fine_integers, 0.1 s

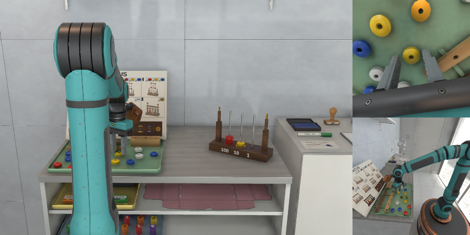R 574 171 31, 0 0 -100, 26 96 0, 38. Camera -659 -412 599, 91 27 -31, 28 -96 0
57373,17144,3122,-4181,-31129,8,3840

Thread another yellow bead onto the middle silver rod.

57369,17142,1998,-4183,-31130,-6,3840
